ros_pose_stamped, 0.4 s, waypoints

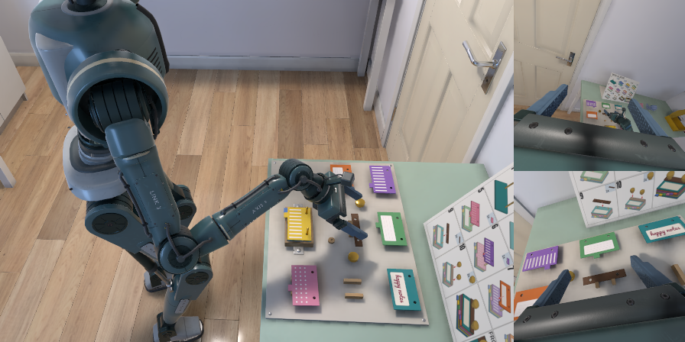R 522 -372 64, 71 -26 -65, -35 -93 -1, 108. L 436 99 562, 72 -60 -36, -54 -80 26, 110. Base. Camera 105 -922 915, 19 66 -73, 95 -30 -1
right_pose: {position: {x: 0.5216, y: -0.3722, z: 0.0640}, orientation: {x: 0.894, y: -0.165, z: 0.411, w: 0.072}}
right_gripper: {position: 0.1082}
left_pose: {position: {x: 0.4358, y: 0.0991, z: 0.5620}, orientation: {x: 0.806, y: -0.167, z: 0.500, w: 0.268}}
left_gripper: {position: 0.1100}
base: {forward: 0.0000, left: 0.0000, turn_left: 0.000}

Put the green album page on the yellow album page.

right_pose: {position: {x: 0.5957, y: -0.3979, z: 0.0572}, orientation: {x: 0.886, y: -0.163, z: 0.428, w: 0.074}}
left_pose: {position: {x: 0.4360, y: 0.0991, z: 0.5618}, orientation: {x: 0.806, y: -0.167, z: 0.500, w: 0.268}}
base: {forward: -0.0001, left: 0.0001, turn_left: 0.000}
